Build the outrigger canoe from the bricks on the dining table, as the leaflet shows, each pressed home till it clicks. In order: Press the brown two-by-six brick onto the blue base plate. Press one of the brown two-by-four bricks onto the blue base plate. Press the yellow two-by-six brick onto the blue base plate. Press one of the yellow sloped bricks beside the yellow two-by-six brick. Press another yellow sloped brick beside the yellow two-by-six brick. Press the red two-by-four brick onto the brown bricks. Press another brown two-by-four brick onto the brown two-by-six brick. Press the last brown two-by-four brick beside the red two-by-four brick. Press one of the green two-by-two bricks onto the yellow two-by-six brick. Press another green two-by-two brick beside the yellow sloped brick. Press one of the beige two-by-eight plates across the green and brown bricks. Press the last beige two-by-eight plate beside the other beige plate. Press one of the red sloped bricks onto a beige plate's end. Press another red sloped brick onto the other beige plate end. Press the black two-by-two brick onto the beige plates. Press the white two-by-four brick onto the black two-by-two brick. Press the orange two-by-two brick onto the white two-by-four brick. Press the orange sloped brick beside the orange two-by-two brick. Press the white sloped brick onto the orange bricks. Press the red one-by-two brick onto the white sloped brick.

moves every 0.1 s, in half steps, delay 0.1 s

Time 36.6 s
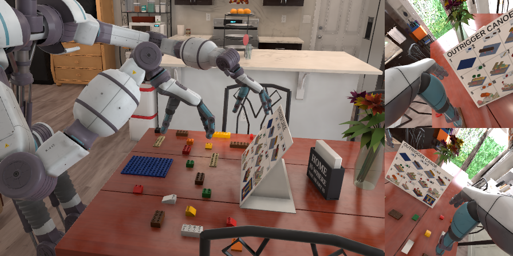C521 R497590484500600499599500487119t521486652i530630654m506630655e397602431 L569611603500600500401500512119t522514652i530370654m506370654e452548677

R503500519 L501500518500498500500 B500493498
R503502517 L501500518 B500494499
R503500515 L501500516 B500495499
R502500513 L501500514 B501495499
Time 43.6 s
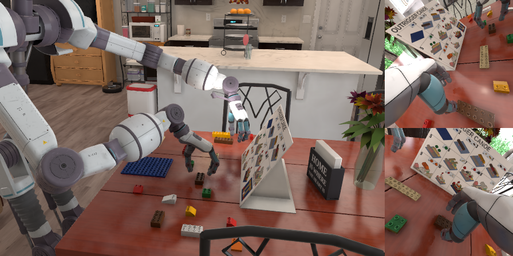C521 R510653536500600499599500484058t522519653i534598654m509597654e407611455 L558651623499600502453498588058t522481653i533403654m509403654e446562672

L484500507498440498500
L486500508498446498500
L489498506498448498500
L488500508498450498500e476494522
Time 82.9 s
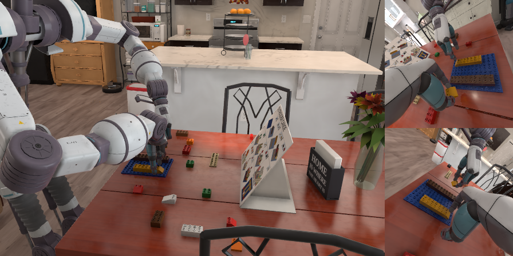C521 R466651537501600500516500599036t522519653i521597654m509555590e406584417 L466647588502600501463500593013t521466653i524421654m509445579e411540702

R512502543e531504532 L383504372500558502500e547590454
R516502558 L395508385500550502500
R510500543 L425514413500536502500
L451522444500522502500
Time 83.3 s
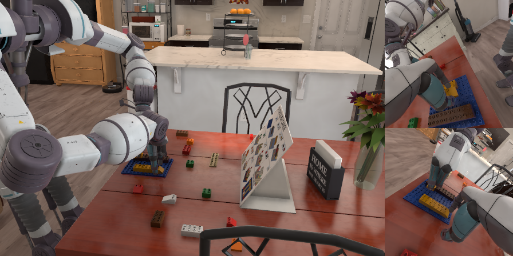C521 R468651539500600500516500599036t521518653i521597654m509554592e410584419 L445648566503600501498499600014t522466653i524421654m509444578e420557693

R498500498 L477530471500510502500
L490536488
L498530500
L502516502
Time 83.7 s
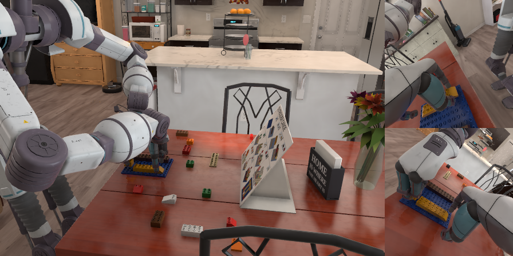C521 R468651542500600500516500599036t521518653i521597654m509554592e411584421 L436653556503600501512499599014t522466653i524421654m509444578e423566688

hold
L500502500
hold
hold
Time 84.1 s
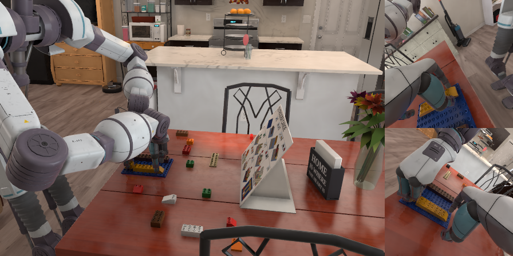C521 R468651543500600500516500599036t521518653i521597654m509554592e411584421 L436655556502600500512499599014t522466653i524421654m509444578e422567688

hold
hold
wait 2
Rt500499500i501502500m500500501
Rt500493501i503510502m499502514
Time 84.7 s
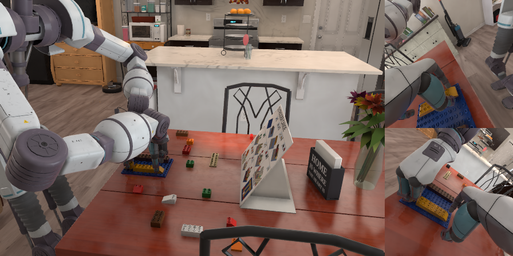C521 R468651543500600500516500599036t521518653i521597654m509554592e411585421 L436656556502600501512499599014t522466653i524421654m509444578e422567688

Rt500481501i505522501m498512538
Rt500476500i507523500m499547556
Rt500477498i508518498m501571545
Rt500484497i507511498m502553523
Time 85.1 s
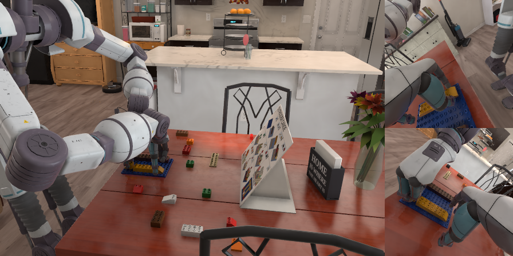C521 R468651543500600500516500599070t521502654i526617656m507567632e411585421 L436656556502600501512499599014t522466653i524421654m509444578e422567688

Rt500492498i505507498m502531502
Rm501514499
Ri501502500
hold
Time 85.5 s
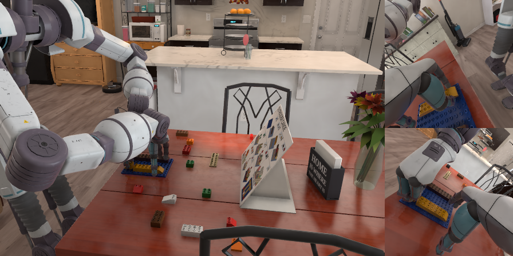C521 R468651543500600500516500599119t521487652i534629653m509628654e411585421 L436656556502600501512499599014t522466653i524421654m509444578e422567688

hold
hold
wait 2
Lt505476493
hold
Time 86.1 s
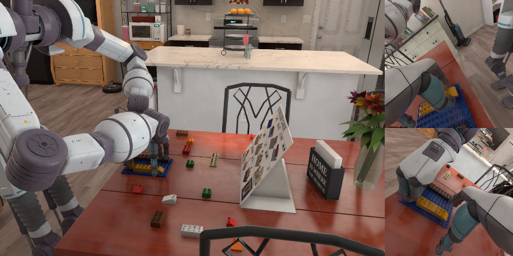C521 R468651543500600500516500599119t521486652i534630654m509630654e411585421 L436656556502600501512499599014t522466653i524421654m509444578e422567688

R500494498500502500500t500509502i500497501m500495501 L504502501498502500500
R500484492500504500500t500512502i500493501m500492501 L510504502
R503482474500516500500t500514501i500490501m500489500 L512506500498502500500
R506488448500534500500t500512500i500490500m500489500 L507508497
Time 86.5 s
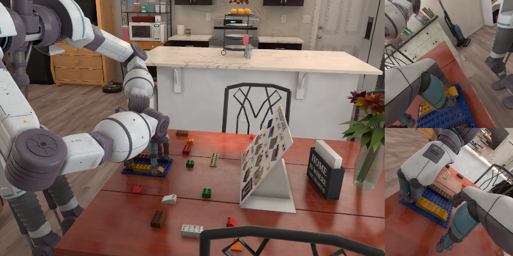C521 R468650542500600500517500598112t521493653i534626655m509626655e410584420 L437656557502600500513500599014t524467653i524421654m509444578e422566688

R507496420500552500500t500510500i500490500m500489500 L499508496
R507498398500564500500t500509500i500490500m500489500 L497508495t502476493
R509498388500570500500t500510500i500490500m500489500 L496510497500500498500
R509500384500574500500t500511500i500490500m500489500 L496514499503500496500
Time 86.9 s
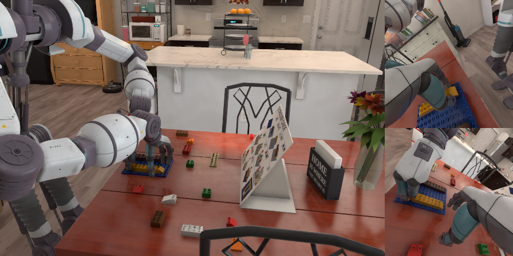C521 R469648531500600500542500591087t521506653i534614655m509614655e398585410 L438657556502600499513501599014t524467653i524421654m509444578e423567687

R511500384500574498500i500490500m500489500 L496516499505500495500
R512502382498574498500t500502500i500491500m500495500 L496520499507500493500
R512502382498574500500t500501500i500496500m500495500e424510472 L496516501501500494500
R512502382498576500500t500498500i500500499m500499500e435508480 L497516507486500499500t502476493
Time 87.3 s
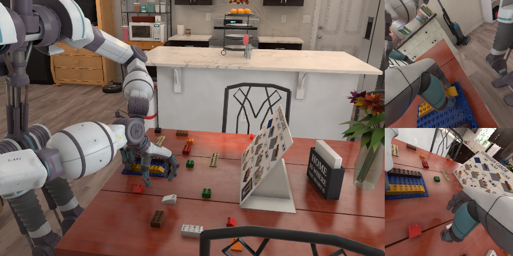C521 R471647504500600501585500553062t521517654i534600655m509600655e378588401 L438658556506600502513498599014t522467653i523422654m509444578e423569686

R513504384498574500500t500508499i500497499m500495499 L499514508485500503500
R510510390496570499500t500500499i500498500m500499500 L501508504499500506500
R509520408496558499500t500502500m500498500 L502506500507500505500
R508528434496542499500t500498500m500501500
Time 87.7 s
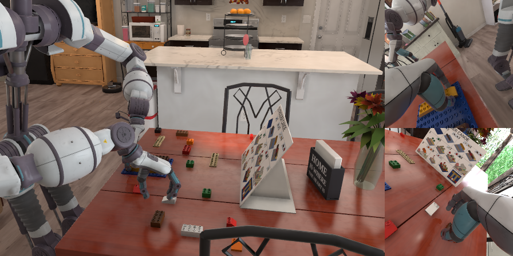C521 R473648481500600501600500504055t522521653i534597654m509596654e366589397 L437658556505600496513503599013t521466652i523421654m509444578e422567688

R505526462496524499500m500501500 L500506500
R500518488 L500506502502500500500
R500508498498502500500
hold
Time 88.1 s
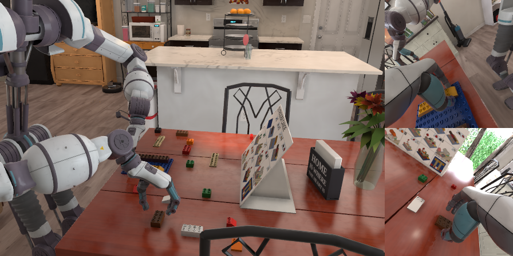C521 R474653472500600500599500484057t521519653i534597655m509597654e362592398 L438658556503600499513501599014t522466653i523421654m509444578e422568687

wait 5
L500504502t501488497i502512497
Lt500499500i500501500
L500502502t500501500i500499500
hold
L500492500t500501500i500499500
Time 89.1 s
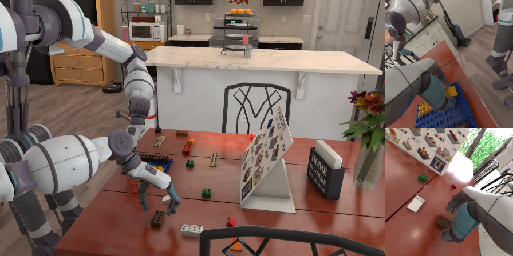C521 R474653471500600499599500484058t521519653i534597655m509597654e362592399 L437658556503600499513501599016t521468653i523419655m509444578e422568687

L504482503
L514468511t500505500i499496500m500500501
L525464521t500508500i498489500m500501506
L528470524t500511500i498487500m500501507
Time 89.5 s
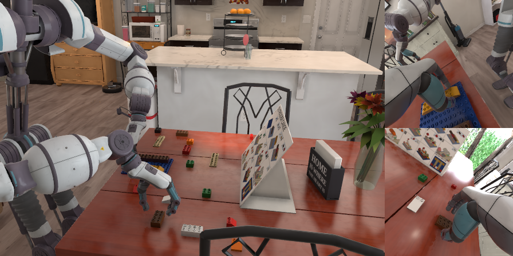C521 R474653471500600499599500484058t521519653i534597655m509597654e362592399 L439654557504600499513500599021t521471653i523416655m509444579e423566688

L524482523t500509500i499489500m500500507
L514492513m499500507
Lm499500507
Lm500501505
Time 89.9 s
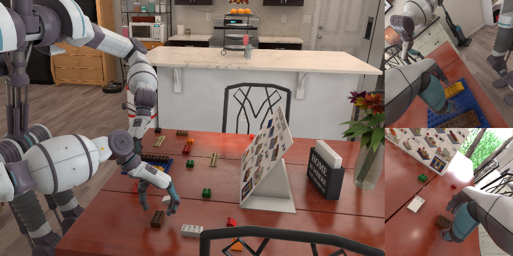C521 R474653472500600499599500484058t521519653i534597655m509597654e362592399 L443650561503600499513500599036t521480653i521404655m509445587e422560691

Lm500501503
hold
L500500500t500501501i500498501m500500502
Lt500507502i502490502m499498514
Lt500519501i505481501m498488538
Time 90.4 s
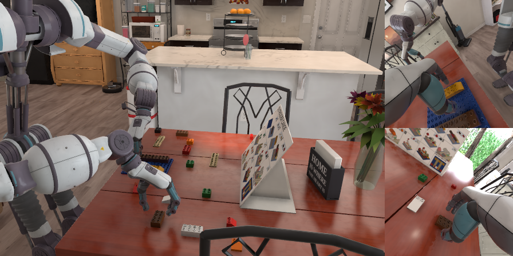C521 R474653472500600499599500484058t521519653i534597655m509597654e362592399 L443650561503600499513500599038t521482653i521401655m508446594e422560691

Lt500525500i510475499m498453556
Lt500524497i507479497m501427545
Lt500515497i507487497
Lm503469502
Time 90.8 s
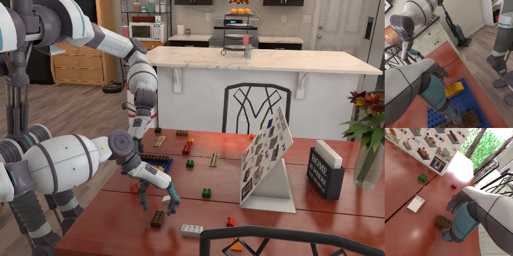C521 R474653471500600499599500484058t521519653i534597655m509597654e362592399 L443650561503600499513500599097t521507654i530376655m506404651e422560691

Lm501490499
Li501499500
hold
Lm500499500
hold
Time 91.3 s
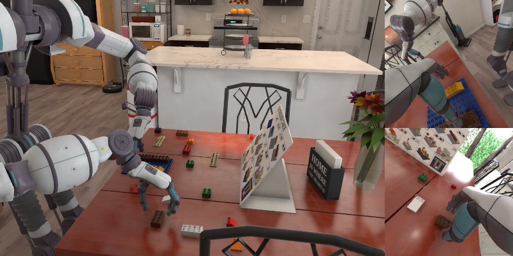C521 R474653472500600499599500484058t521519653i534597655m509597654e362592399 L443650561503600499513500599119t521514652i534370653m509370654e422560691

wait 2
L502490502500498500500t500492501i500507501m500504500
L509482508500494500500t500488501i500510501m500507500
L527482521500478500500t500486501i500512501m500510500
L546492537500462502500t500488500i500511500m500511500
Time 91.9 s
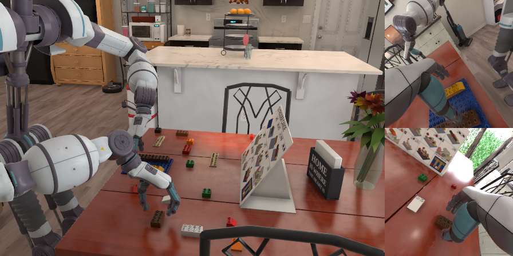C521 R474653471500600499599500484058t521519653i534597655m509597654e362592399 L444648562503600499510500600107t521504653i534379655m509375654e422559691

L565498557500444502500t500489500i500511500m500511500
L579500568500432500500t500489500i500511500m500511500
L584500575500426500500t500489500i500510500m500511500
L586500575500426500500t500493500i500510500m500511500
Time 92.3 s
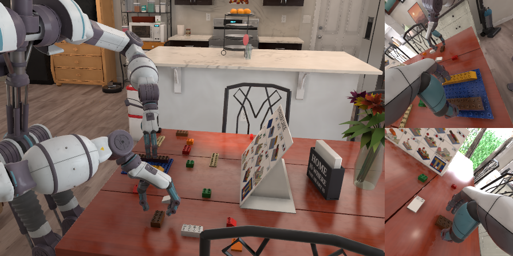C521 R474653472500600499599500484058t521519653i534597655m509597654e362592399 L458647573502600501469500595079t521490653i533393655m509389654e416552697

L586500573500426500500t500496500i500505500m500511500
L588500573500426500500t500497500i500505500m500505500
L588500575500426498500t500497500i500503500m500505500e491490506
L588502575500426498500t500501500i501500500m501500500e498498502
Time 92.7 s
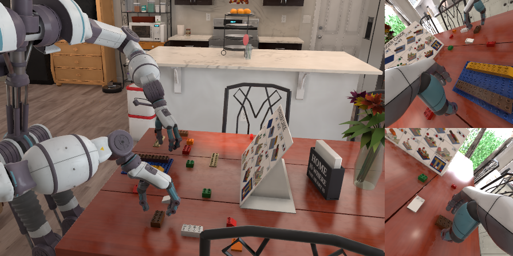C521 R474653471500600499599500484058t521519653i534597655m509597654e362592399 L473647586500600501431499572064t521485653i533400655m509400654e411547700

L584508571500428498500t500495500i500503500m500504500
L578516563500434498500t500499500i500501500m500501500
L558526549500450498500t500496500i499502500m500502500
L537530533502466498500t500500501m500500501
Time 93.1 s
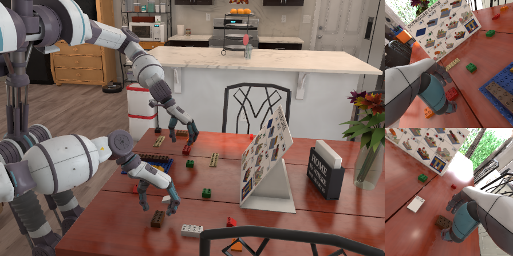C521 R474653471500600499599500484058t521519653i534597655m509597654e362592399 L492649602500600499403500526058t521482653i534403655m509403654e411548700

L517524515502484498500t500500501
L507512503t500501500
Li501500500
Lm500500499
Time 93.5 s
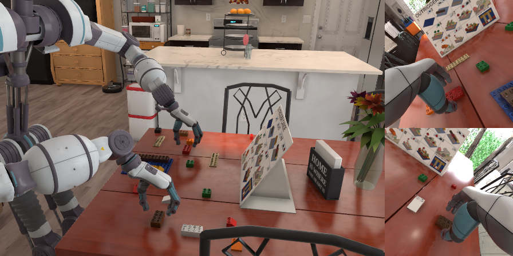C521 R474653472500600499599500484058t521519653i534597655m509597654e362593399 L496653605500600500401500516058t521482654i533403655m509403655e411553699

hold
hold
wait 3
L500516500500498500500t500496500i500504500m500503500
L500530500t500493500i500507500m500506500
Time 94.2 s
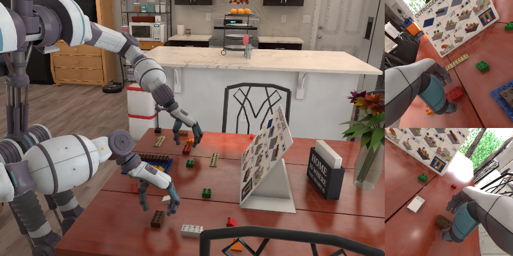C521 R474653472500600499599500484058t521519653i534597655m509597654e362593399 L495653605500600500401500516058t521482653i534403655m509403654e411553699

L500536500t500490500i500510500m500510500
L502528502500500500500t500489500i500511500m500511500
R500500500 L500518500t500490500i500511500m500511500
Lt500490500i500506500m500511500
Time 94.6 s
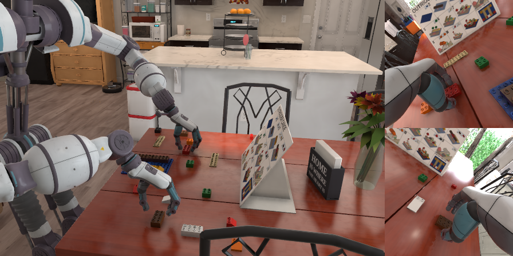C521 R474653472500600499599500484058t521519653i534597655m509597654e362593399 L496659605500600500401500515039t521472653i534413655m509413654e411557697

Lt500492500i500506500m500505500
Lt500495499i499504499m500502499
Lt502481494i498510497m499508496
Lt503468488i497516494m499514493
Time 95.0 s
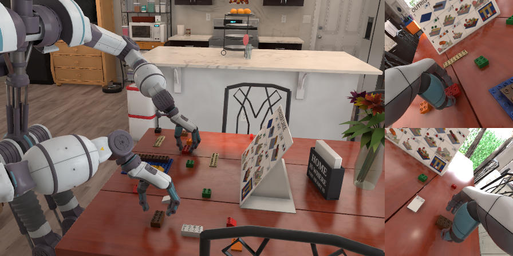C521 R474653472500600499599500484058t521519653i534597655m509597654e362593399 L496660605500600500401500515028t521467654i534420655m509419655e411558697

Lt504465487i498518494m499516493
Lt504464487i498520494m499518493
hold
hold
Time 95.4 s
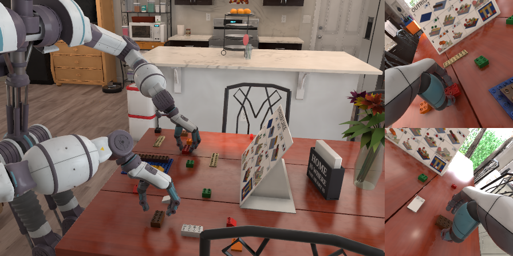C521 R474653472500600499599500484058t521519653i534597655m509597654e362593399 L496660605500600500401500515025t521466653i534420655m509420654e411558697

Lm499517493
L494490497500506500500t504466488i497518494
L487468492500514500500t504467488m499516494
L475454483500528500500t503468489i497517494m499515494
L456454472500548500500t503469489
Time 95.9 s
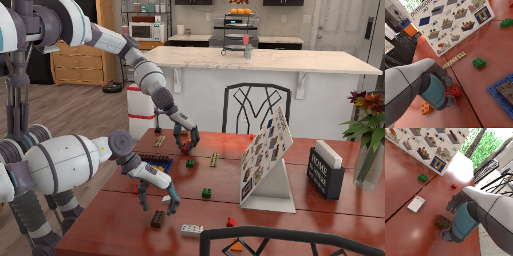C521 R474653472500600499599500484058t521519653i534597655m509597654e362593399 L494656604500600500402500521025t521466653i534421655m509420654e411555698

L442466461498562502500
L437474456498570502500
L437486456498572502500
L441494458498570502500
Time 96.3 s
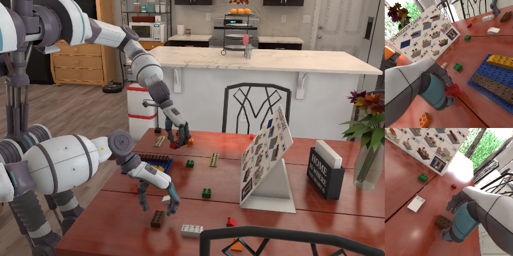C521 R474653472500600499599500484058t521519653i534597655m509597654e362593399 L482649596500600500420500560025t521466653i534421655m509420654e410545701

L442498461497566504500
L444500461497564504500
L444500461497564504500
L443500459499566504500
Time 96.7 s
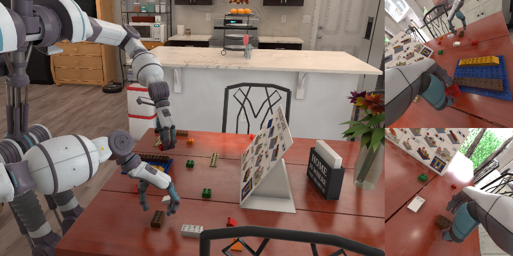C521 R474653472500600499599500484058t521519653i534597655m509597654e362593399 L471649588500600500456500590025t521466653i534421655m509420654e412543701

L441500456500568502500
L445502459499564504500
L452502465499556504500
L466504475499540504500e524522482
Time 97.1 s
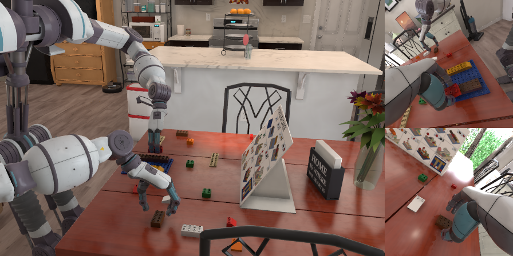C521 R474653472500600499599500484058t521519653i534597655m509597654e362593399 L460649580499600500499500600025t521466653i534421655m509420654e416547698

L480510486500522502500
L495512495
L496512497500502502500
L500506500
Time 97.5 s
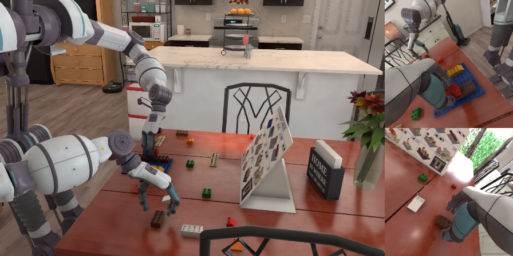C521 R474653472500600499599500484058t521519653i534597655m509597654e362592399 L456651578499600500513500599025t521466653i534421655m509420654e419551696

hold
L500500500
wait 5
R500516500t500503500i500496500m500497500e502500500 L500502502
R500530500t500507500i500493500m500493500 L500506502
